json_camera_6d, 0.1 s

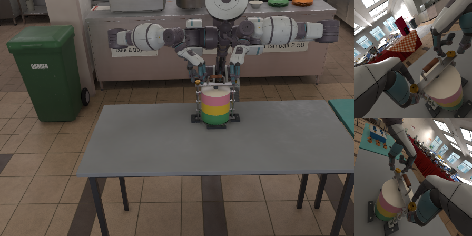R 104 -193 1759, 11 88 46, 72 26 -65, 19, tips 21 31 153, 23 86 155, 9 54 92. L 292 -196 1751, 1 88 47, 27 -45 85, 19, tips 22 -31 153, 23 -86 155, 9 -54 87. Camera 1001, -4 -85 -53
{"right": {"position": [0.104, -0.193, 1.759], "rotation": [0.691, -0.400, 0.602, 0.715, 0.255, -0.651], "gripper": 0.019, "thumb": [0.021, 0.031, 0.153], "index": [0.023, 0.086, 0.155], "middle": [0.009, 0.054, 0.092]}, "left": {"position": [0.292, -0.196, 1.751], "rotation": [-0.961, -0.123, 0.246, 0.275, -0.450, 0.850], "gripper": 0.019, "thumb": [0.022, -0.031, 0.153], "index": [0.023, -0.086, 0.155], "middle": [0.009, -0.054, 0.087]}}

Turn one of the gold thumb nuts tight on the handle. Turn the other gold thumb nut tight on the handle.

{"right": {"position": [0.103, -0.192, 1.758], "rotation": [0.427, -0.495, 0.757, 0.893, 0.099, -0.439], "gripper": 0.019, "thumb": [0.021, 0.030, 0.153], "index": [0.023, 0.086, 0.155], "middle": [0.009, 0.054, 0.093]}, "left": {"position": [0.292, -0.196, 1.751], "rotation": [-0.998, 0.065, -0.023, -0.051, -0.464, 0.884], "gripper": 0.018, "thumb": [0.022, -0.031, 0.153], "index": [0.023, -0.085, 0.155], "middle": [0.009, -0.053, 0.091]}}
